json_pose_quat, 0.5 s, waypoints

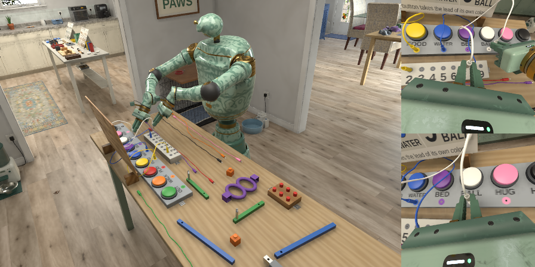R 633 -106 76, 69 13 -71, 18 -98 0, 11. L 545 12 136, 68 -17 -72, -25 -97 -1, 11. Base. Camera 1063 1287 836, -47 -73 -50, -82 57 -6
{"right": {"position": [0.633, -0.106, 0.076], "rotation": [0.037, -0.922, -0.084, -0.377], "gripper": 0.011}, "left": {"position": [0.545, 0.012, 0.136], "rotation": [0.045, 0.919, -0.118, 0.373], "gripper": 0.011}, "base": [0.000, 0.000, 0.000]}

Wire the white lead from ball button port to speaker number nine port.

{"right": {"position": [0.634, -0.108, 0.064], "gripper": 0.000}, "left": {"gripper": 0.000}}
